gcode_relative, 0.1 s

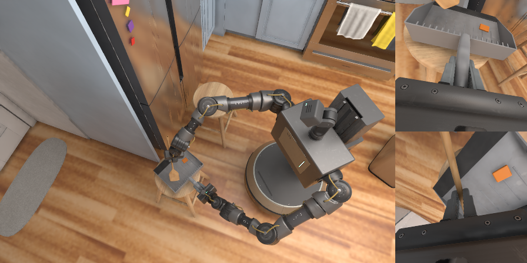R 703 -321 557, 25 -10 -96, -94 21 -26, 10. L 623 -122 504, 31 -81 -50, -93 -37 2, 22. Camera 710 279 2205, -13 -39 -91, -91 41 -5

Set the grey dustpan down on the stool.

T1 G91 G1 X0.0 Y0.3 Z-4.5 A0.0 B0.0 C0.0 S0.0
T2 G91 G1 X0.1 Y-0.1 Z-4.4 A0.0 B0.0 C0.0 S0.3
